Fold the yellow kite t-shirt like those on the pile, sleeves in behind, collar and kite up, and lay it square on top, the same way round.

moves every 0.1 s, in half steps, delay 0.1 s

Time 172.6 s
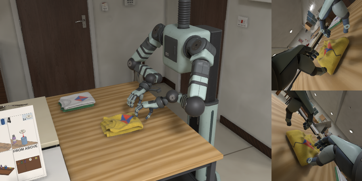C523 R493681620471591469439458433046t512510605i517568605m504569605r489569602e493645707 L503681594458591502591542496046t513490604i518431605m503431605r489431603e560638532

R500520500e505500511 L499522498e521502498
R498528501 L498528496e524504496
R496530500 L498530496e522506499
R495530498 L497530497e513504499
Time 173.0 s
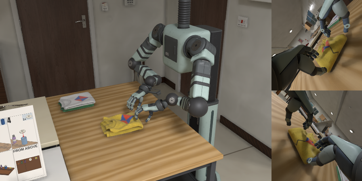C523 R493685620471591469439458433046t512510605i517568605m504569605r489569602e494645708 L503685593458591502590542496046t513490604i518431605m503431605r489431603e564639531

R494528496 L492530497
R491528495 L490528498
R491524495 L490524498
R491518495 L490518498
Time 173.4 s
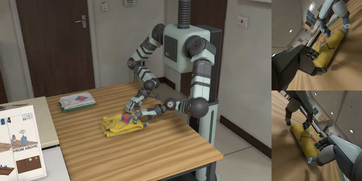C523 R491692619471591469439458433046t512510605i517568605m504569605r489569602e493644708 L501692592457590502590543497046t513490604i518431605m503431605r489431603e565639532

R493514494 L490514498
R496508495 L495508498
R499504498
L500504500
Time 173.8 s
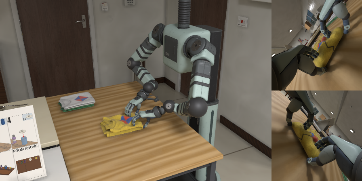C523 R489695618471591469439458433046t512510605i517568605m504569605r489569602e492644707 L499694592457590502590543497046t513490604i518431605m503431605r489431603e563639532

hold
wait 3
R498500501
hold
hold
